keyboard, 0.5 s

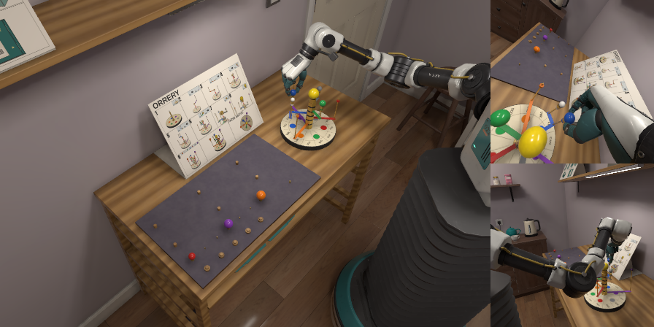R 180 909 1170, 0 100 0, -85 0 -53, 11, tips 15 28 124, 15 63 125, 7 45 62, -10 42 56, -22 42 51. Base. Camera 1902, 0 75 67, 100 0 0

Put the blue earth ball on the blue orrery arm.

> z6 thumb -1 -18 4 index -2 17 5 middle 0 0 1
